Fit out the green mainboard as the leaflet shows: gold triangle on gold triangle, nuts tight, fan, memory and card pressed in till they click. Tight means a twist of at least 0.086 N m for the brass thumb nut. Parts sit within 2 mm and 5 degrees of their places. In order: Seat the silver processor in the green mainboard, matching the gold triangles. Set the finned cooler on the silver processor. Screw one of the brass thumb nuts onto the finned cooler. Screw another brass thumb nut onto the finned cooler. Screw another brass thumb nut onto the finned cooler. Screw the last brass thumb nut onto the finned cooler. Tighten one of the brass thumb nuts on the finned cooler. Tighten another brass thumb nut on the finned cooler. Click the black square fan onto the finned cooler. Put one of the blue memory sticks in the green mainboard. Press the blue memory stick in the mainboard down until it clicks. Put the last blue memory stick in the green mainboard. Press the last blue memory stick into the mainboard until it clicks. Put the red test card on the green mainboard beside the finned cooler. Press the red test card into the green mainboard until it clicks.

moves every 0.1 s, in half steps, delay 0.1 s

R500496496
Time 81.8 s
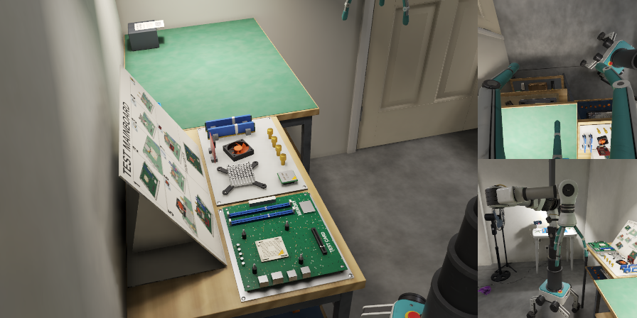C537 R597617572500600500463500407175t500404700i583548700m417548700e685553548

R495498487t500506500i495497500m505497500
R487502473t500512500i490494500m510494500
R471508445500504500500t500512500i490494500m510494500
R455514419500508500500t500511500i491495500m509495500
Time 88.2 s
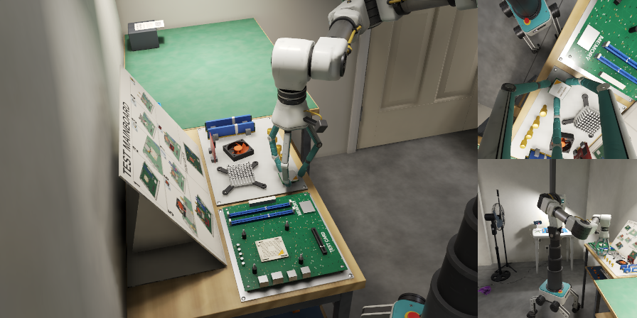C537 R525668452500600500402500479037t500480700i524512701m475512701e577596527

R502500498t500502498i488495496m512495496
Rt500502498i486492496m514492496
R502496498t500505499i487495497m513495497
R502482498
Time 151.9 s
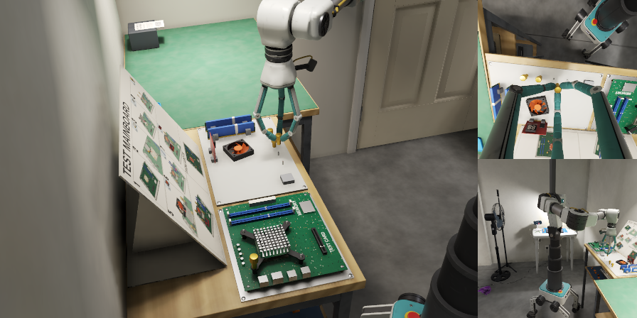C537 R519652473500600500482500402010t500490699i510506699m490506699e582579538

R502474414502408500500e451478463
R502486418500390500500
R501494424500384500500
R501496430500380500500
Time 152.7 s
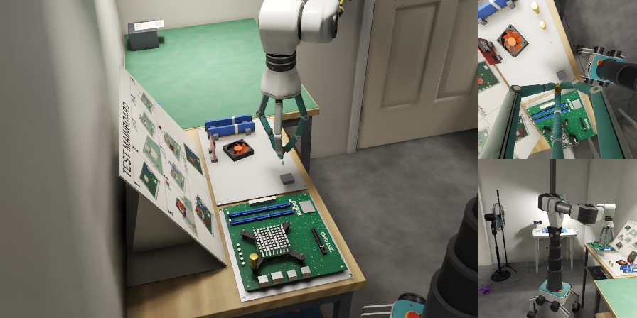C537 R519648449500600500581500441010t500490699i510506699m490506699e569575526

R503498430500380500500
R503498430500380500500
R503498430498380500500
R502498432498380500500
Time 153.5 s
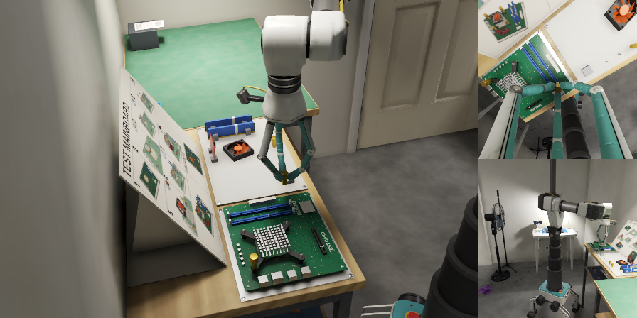C537 R519648427500600500572500569010t500490699i510506699m490506699e557572510

R503514408500438500500
R501522422500466500500
R501524446
R503524472
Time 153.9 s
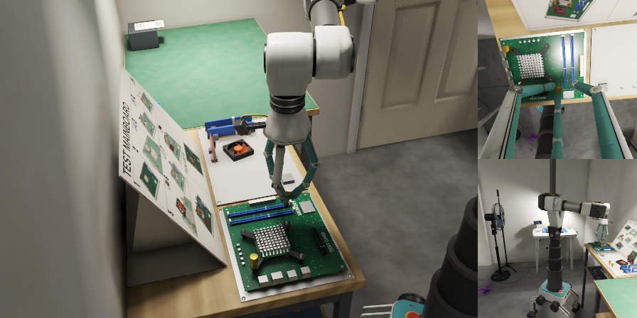C537 R519651411500600500536500593010t500490699i510506699m490506699e551574496

R501520488
R502514496e500502500
R500508498t500511497i484489493m517491493
R502504498
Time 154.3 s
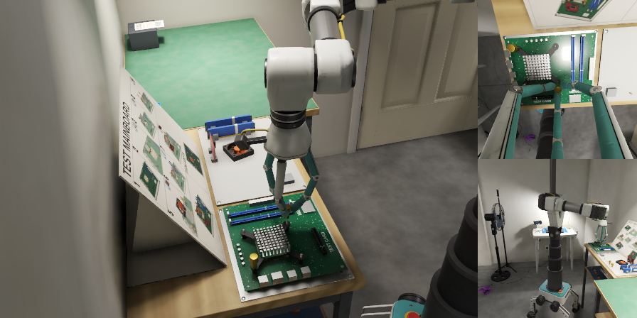C537 R519655409500600500536500593010t500490699i510506699m490506699e551575495

hold
hold
R500500498
hold
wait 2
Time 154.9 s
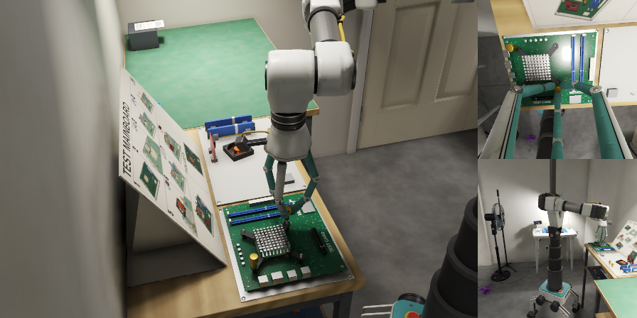C537 R519655409500600500536500593010t500489700i511506699m490506699e551575495

R502500496
R502504498
R502506498
R502508498
R502510498
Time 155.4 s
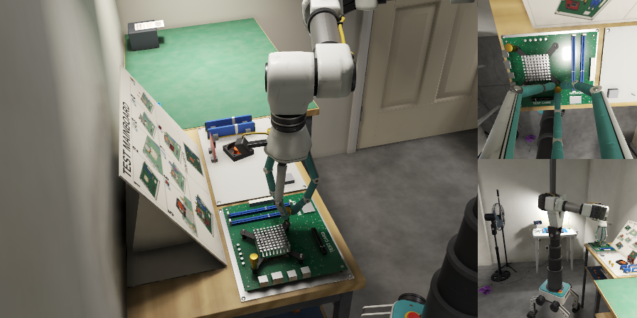C537 R519656409500600500536500593010t500489700i511506699m490506699e551576495

R502512498
R502510496
R500506498
hold
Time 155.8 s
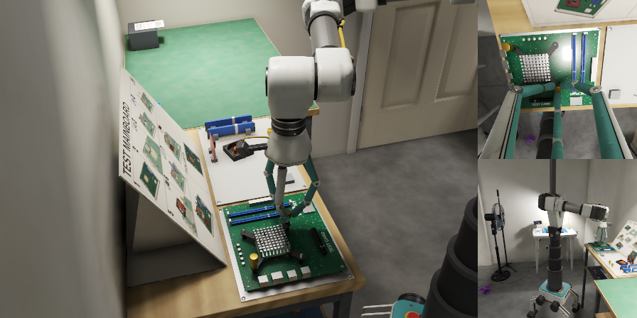C537 R519658409500600500536500593010t500489700i511506699m490506699e551577495

hold
Ri483491492m516491493
hold
R500500498
R500502498
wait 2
R500500498500546500500
R500500498500592500500
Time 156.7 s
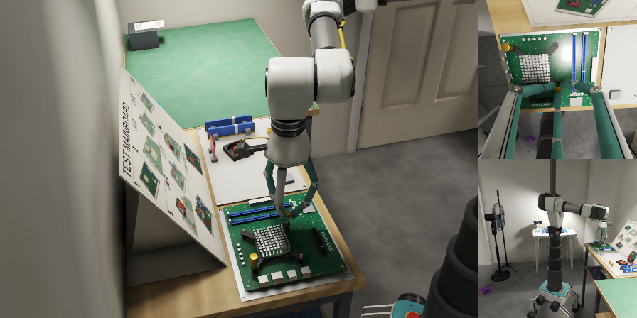C537 R519658409500600500540500592010t500489700i510506699m490506699e551577495

R500500498500628500500
R500500498500640500500
R500502498502642500500
R502502498502644500500
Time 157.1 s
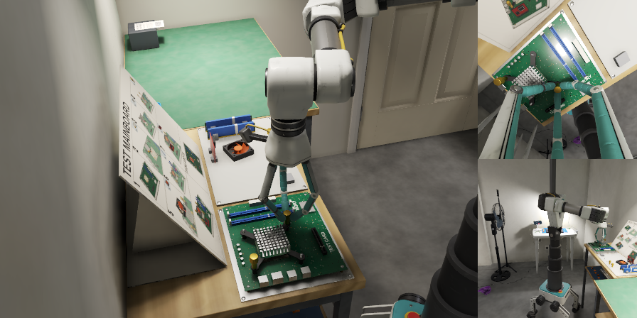C537 R519658409500600499588500548010t500489700i510506699m490506699e551580495

R502500498502642500500
R502500498500644500500
R502500498500642500500t500512495i484491493
R500500498500644500500
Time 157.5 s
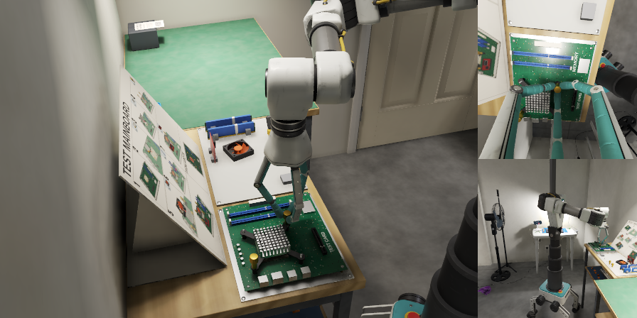C537 R519658409500600500591500459010t500489700i510506699m490506699e553586495

R502502496500642500500
R502500496500642500500e507530495
R502500496500642500500
R500500496500644500500
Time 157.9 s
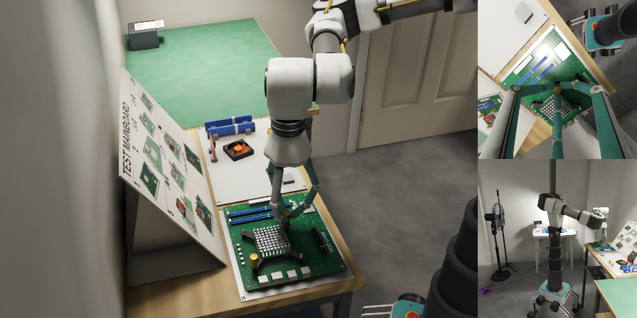C537 R519659409500600500542500409010t500489699i511506699m490506699e554591494

R500500496500644500500
R500500496500644500500e509530493
R500500496500642500500i484492494m515491494e502506498
R500500496500642500500
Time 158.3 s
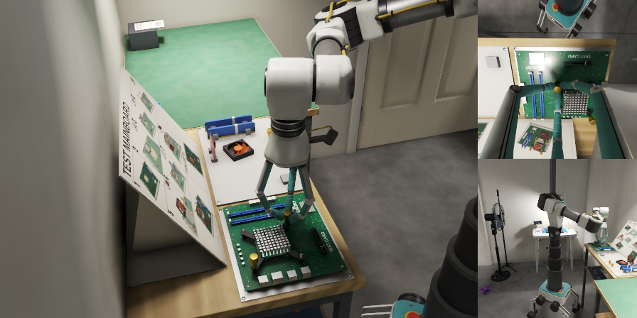C537 R519659409500600500461500408010t500489699i511505699m490506699e555596493

R500500496500642500500e502508498
R500500498500644500500e500500502
R500500498500644500500
R500500496500644500500e500496502
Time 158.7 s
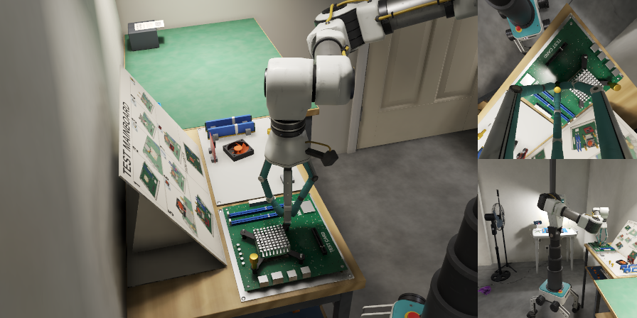C537 R519659409500600500403500476010t500488699i511505699m490506699e555597493

R500500496500642500500e500498502
R500500496500642500500
R500500498500642500500e500496504
R500500498500644500500e502500502
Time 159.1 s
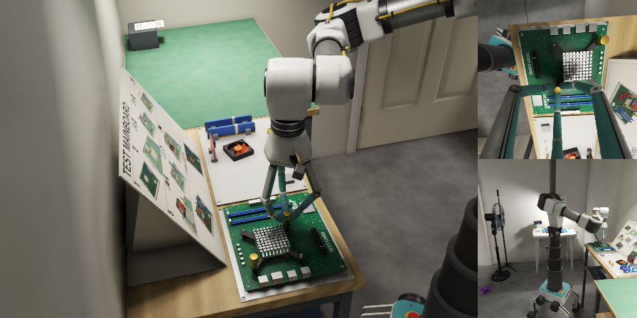C537 R519659409500600500416500554010t500489699i510506699m490506699e555598493

R500500498500644500500
R500500498500636500500
R500500498500598502500
hold
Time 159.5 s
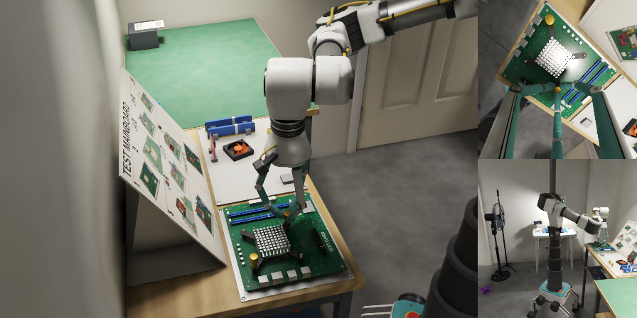C537 R519659409500600499471501596010t500489699i510506699m490506699e556599492

hold
hold
hold
R500500498500498500500t500509497i488493495m512492495
R500500498500488500500t500503500i496498499m504497499
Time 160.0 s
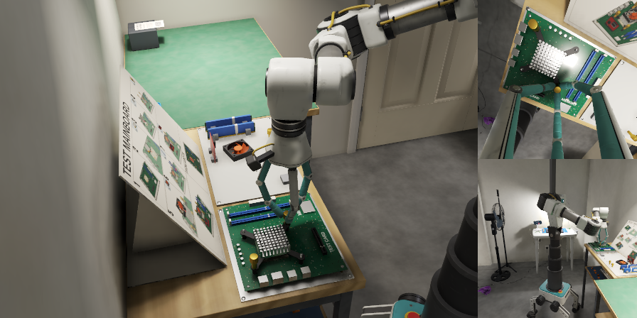C537 R519659409500600500485500599010t500489699i510506699m490506699e557601492

R500500498500450500500t500499500i501500500m500501500e491478505
R500500498502408500500t500499500i501501500m499501500
R500500498502376500500t500498500i502501500m499501500
R500498498500364500500t500498500i502501500m499501500
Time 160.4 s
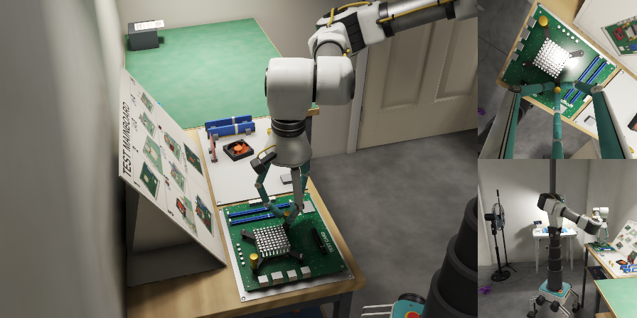C537 R519659409500600500455500589014t500486700i512507699m488507700e555597493

R500498496500360498500t500497500i503502500m497502500
R502498498500360498500i502501500
R502498496500360500500t500498500i502501500e489460507
R502498498500360500500m499501500
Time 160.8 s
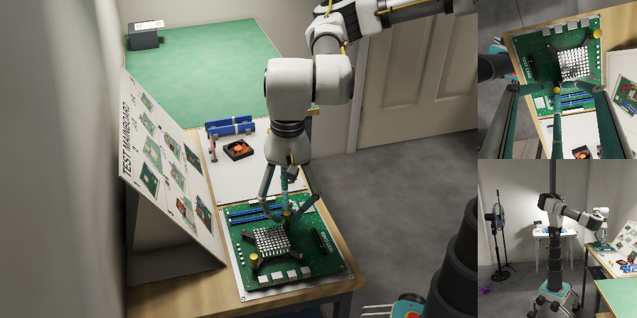C537 R519659409500600500404500529021t500483700i514508699m485508700e554591494

R500496498500358500500t500499500
R502498496500358500500i502497500
R505498492500358498500i504495501
R503498494500360500500i503498501
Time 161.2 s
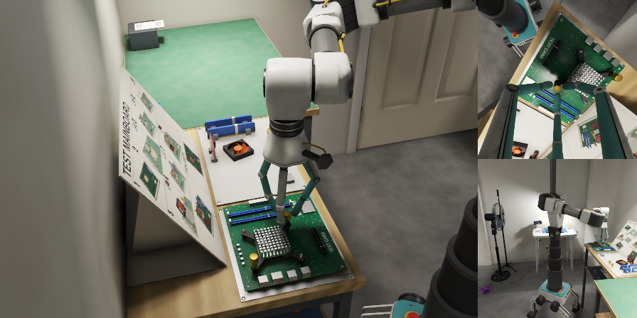C537 R519659409500600500413500451023t500482700i515509699m484509700e552585495

R500498498500360500500i501500500e494468501
R500498498500360500500
R502498498502358500500
R502498496500358500500
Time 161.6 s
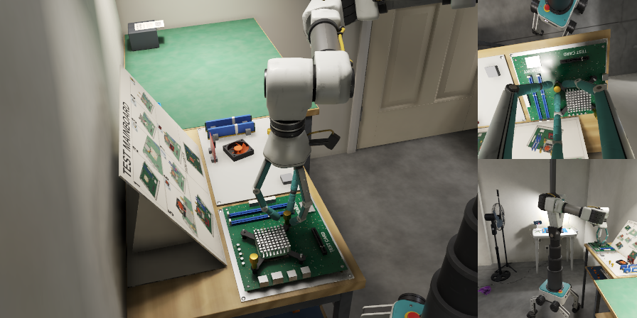C537 R519659409500600500466500406024t500482700i516509700m484509700e552581495

R502498498500360500500
R502498498500360500500
R500498498500360500500
R502498496502358500500e496474500
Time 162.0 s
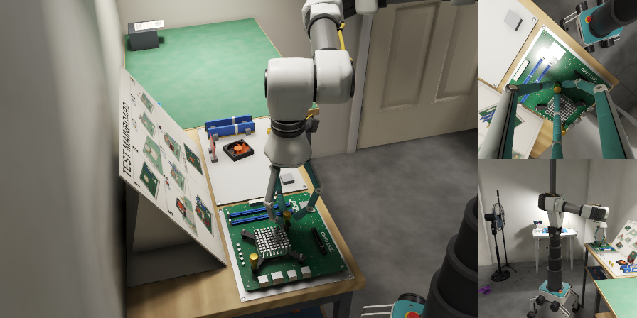C537 R519659409500600500545500411024t500482700i516509699m483507700e551578495

R505498494502358500500
R509498495500358500500m505511500
R511496493500358498500m507516500
R515496493500358498500m507522501
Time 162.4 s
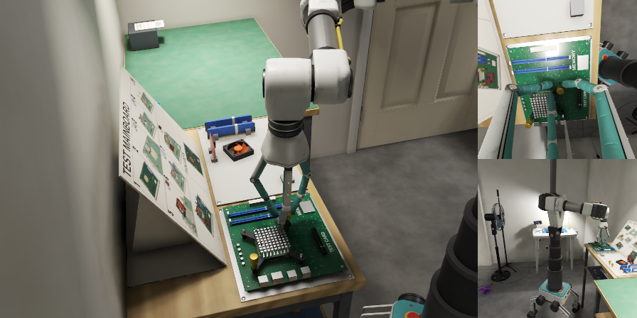C537 R517659410499600500595501470026t500482700i516509699m480492698e550574495

R506496499500358500500m500507501
R500500500500358500500m498498501e498480500
R498500498500358500500
R500498496500366500500t500503500i498499500m501496500
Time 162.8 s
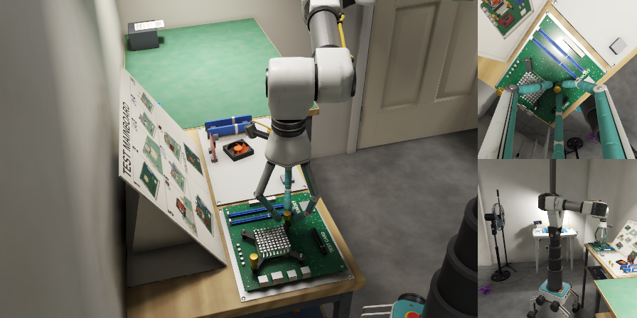C537 R519658409500600500587500549024t500482700i516509699m485512699e550571495

R502498496500398500500t500505500i496498500m504496500
R502498498500438500500t500505500i496498500m504497500
R500498498500472500500t500505500i496498500m504497500
Rt500505500i496498500m505497500
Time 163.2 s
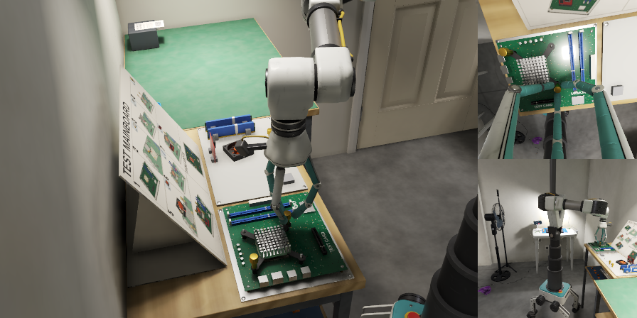C537 R519658409500600500539500592015t500487700i512507699m488507700e550569494

R500498498t500501500i496498500m501500500
Rt500503499i497498499m504498498
Rt500508496i492495496m510494495
Rt500511496i489493495m513492495
R500498498500524500500
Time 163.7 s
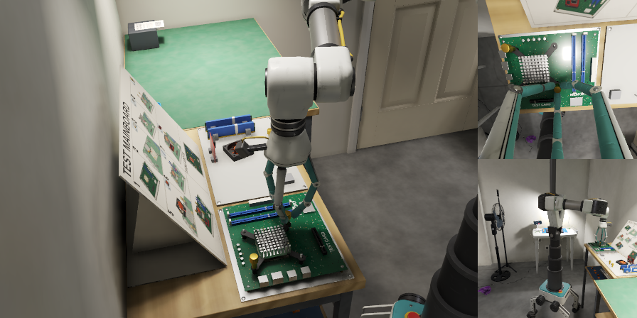C537 R519658409500600500537500593012t500488700i511506700m489506700e550569494

R500498498500568500500i490494496
R500498498500608500500t500509497e502510502
R502498498502632500500
R502498498502640500500
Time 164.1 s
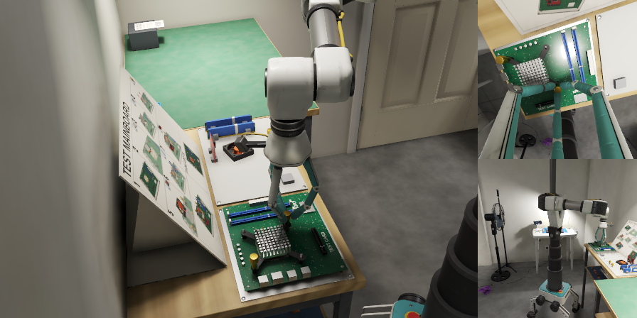C537 R519658409500600499562500578011t500489699i510506699m489507700e550570495

R502498498500642500500
R500498498500642500500t500511496i487493495m514491494e502514502
R502498498500642500500t500512496i485492494m515490494
R500498496502642500500t500513495m516489493
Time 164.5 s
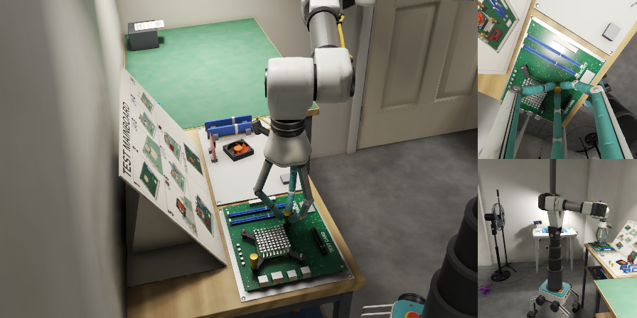C537 R519658409500600500600500499011t500489699i510506699m489506700e550573495

R502498496500642500500
R500498496500642500500i485492494
R502498496500644500500t500512496i484492493
R500498496500644500500e502518498
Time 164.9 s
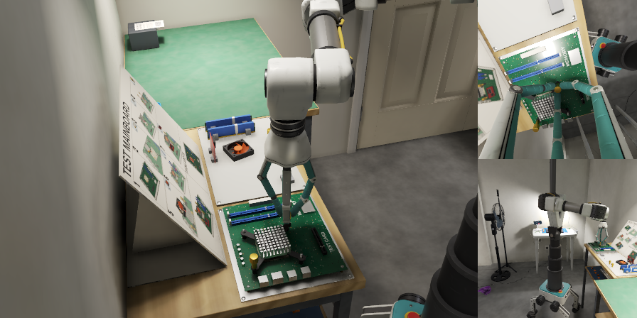C537 R519659409500600500567500426010t500489699i511506699m490506699e551577495

R500498496500642500500
R500498496500642500500
R500498496500642500500
R500498496502642500500
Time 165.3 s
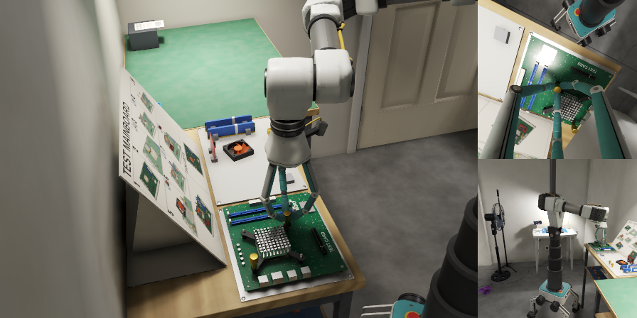C537 R519659409500600500502500400010t500489699i510506699m490506699e551579495

R500498496502642500500
R500498496500642500500t500511497i487494495m513491495e506524501
R500498498500642502500t500510497i489495496m511492495
R500498498500642502500t500511496i487494495m513492494
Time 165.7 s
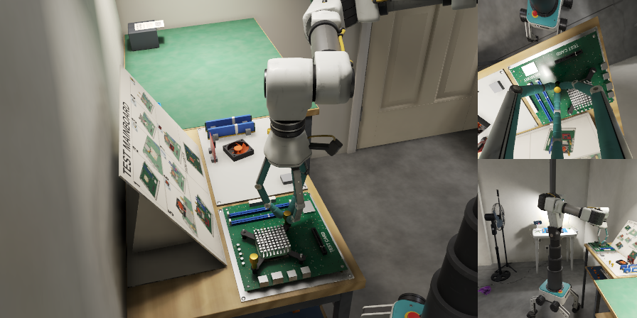C537 R519659409501600500421500438011t500488700i510506699m489505700e552585495

R500498498500644500500t500513495i485493494m515491493
R500498498500644500500t500514495m515490493
R500498498500644500500e508532497
R500498498500642500500t500513496i485492494
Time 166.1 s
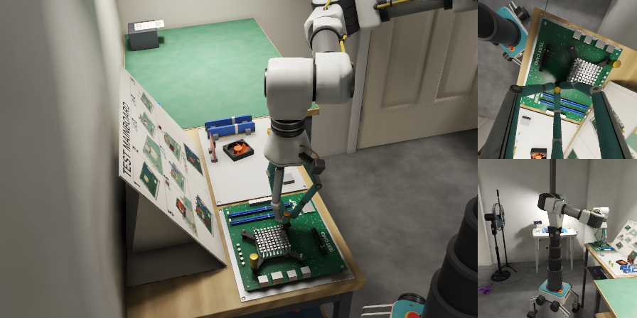C537 R519659409501600500401501516010t500489699i510506699m490506699e554591494

R500498498500642500500
R500498498500642500500
R500498498502642500500e509536491
R500498496502618500500
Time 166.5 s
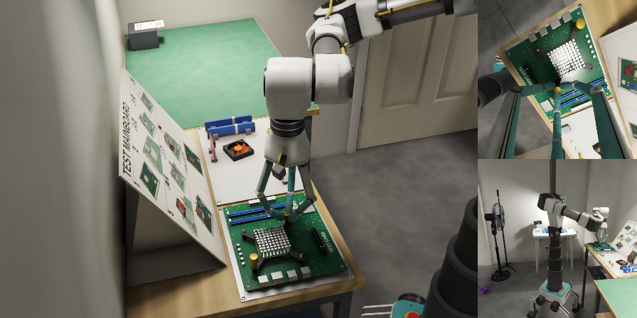C537 R519659409500600499436501577010t500489700i510506699m489505699e555595493

R500498498502574500500
Rt500511496i488494495m513491494
Rt500509497i490494496m511493496
Rt500510497m512492495
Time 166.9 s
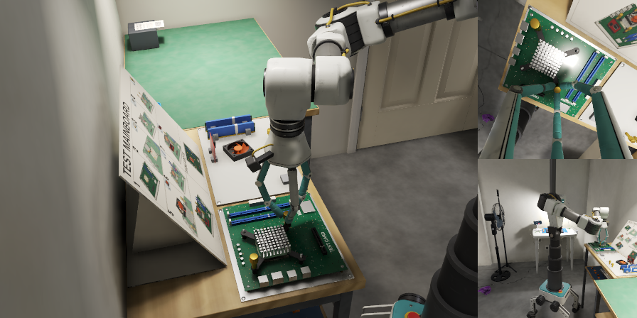C537 R519659409500600500484500599011t500489699i510506699m489505699e556599492

Rt500511496i488493495m514492494
Rt500509497i490494496m511493496
R502498498500498502500t500503499i497498499m504498499
R502498498500488502500t500499500i501500500m499500500
R502498498500450500500t500499500i501501500m499501500
R500498498500408500500t500498500i501501500m498501500
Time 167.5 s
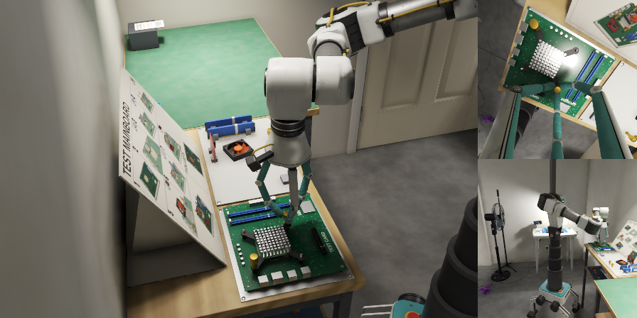C537 R519659409500600500480500598014t500487700i511506699m488506700e556599493

R500498498500376500500t500498500i502501500m498501500
R500498496500364500500t500495500i504502500m496502500e489458509
R502498496500360500500m497502500
R500498496500360500500m499502500
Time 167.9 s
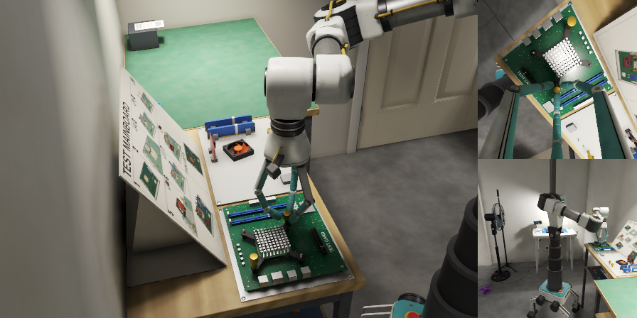C537 R519659409500600500430500571019t500484700i513508699m485507700e555595494

R500498498500360500500
R500498498500360500500
R502498498502360500500
R504500496502360500500i502497500e492466503
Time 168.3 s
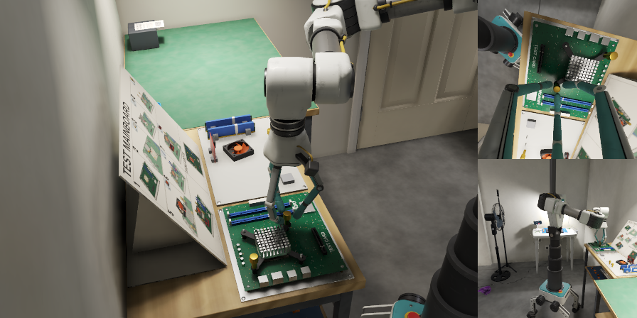C537 R519658409500600500401500488024t500481700i514511699m484509700e553587495

R502498496500360500500
R500498496500360498500
R500498498500360498500
R502498498500358500500
